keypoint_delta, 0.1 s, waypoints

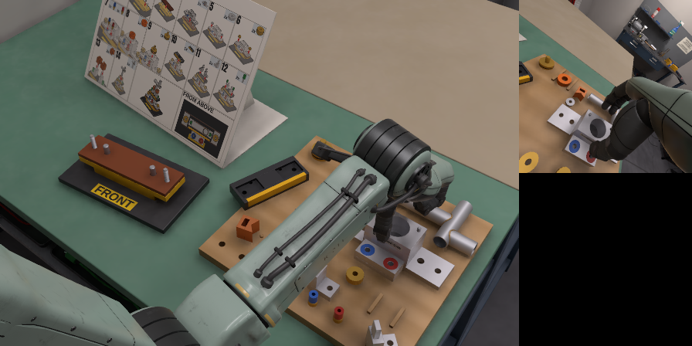R 209 716 591, 0 100 0, 63 0 78, 70, tips 19 12 149, 31 100 150, 8 101 150, -13 49 80. Base. Camera 819, 0 73 69, 100 1 0

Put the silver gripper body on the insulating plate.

R497531500499500497505499503t500500500i500500500m500500500r500500500 B500500500
